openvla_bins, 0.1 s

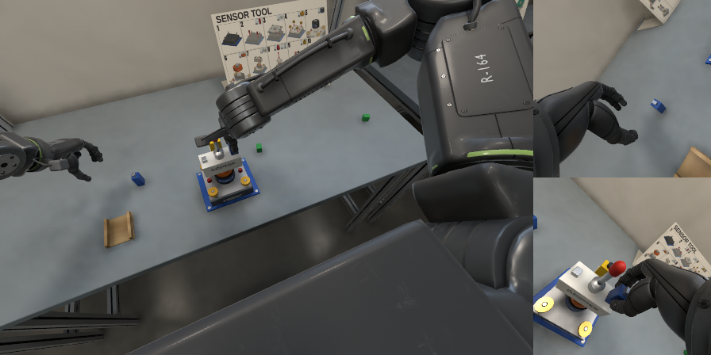R -84 -82 548, 0 54 84, -37 -78 50, 20, tips 12 23 105, 19 55 106, 5 55 105, -9 36 47, -18 35 43. L -429 -24 546, 1 54 84, 3 84 -54, 45, tips 12 -11 104, 20 -68 105, 5 -69 106, -8 -34 56, -18 -33 50. Base. Head -23 57. Camera 583, 0 -54 -84

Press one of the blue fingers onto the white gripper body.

128 124 122 128 128 128 74 128 127 128 128 129 128 128 129 128 128 128 128 128 128 128 136 127 138 128 121 118 115 128 130 128 128 128 128 128 128 128 128 128 128 128 128 128 128 128 128 128 128
